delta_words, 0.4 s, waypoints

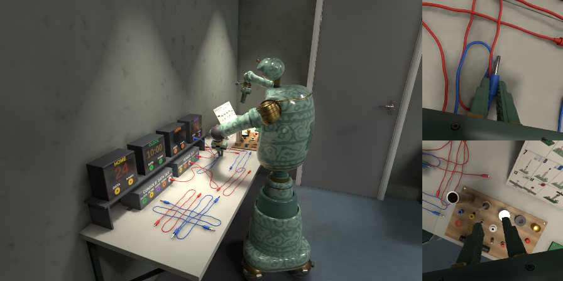R 258 398 2037, -24 97 -6, -23 0 97, 29. L 60 729 1692, 12 93 36, 95 0 -32, 12. Base. Camera 753, -1 34 94, 100 2 0

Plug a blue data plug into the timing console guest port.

R right 0 L down 7 away 1 tipaway 0 open 15 B500500500
